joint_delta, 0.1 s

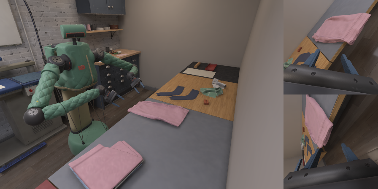R joints 57 50 -80 136 -164 63 -47, 630 -52 41, 70 42 -58, -29 -58 -76, 68. L joints 33 59 -49 134 -164 53 -1, 695 197 85, 83 -34 -44, -55 -42 -73, 69. Torso joints 621. Base. Camera 1404 -951 709, -47 76 -45, 85 52 0

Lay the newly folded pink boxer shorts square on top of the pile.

R408480594498491506441500 L448468556499495506450500 B500500500
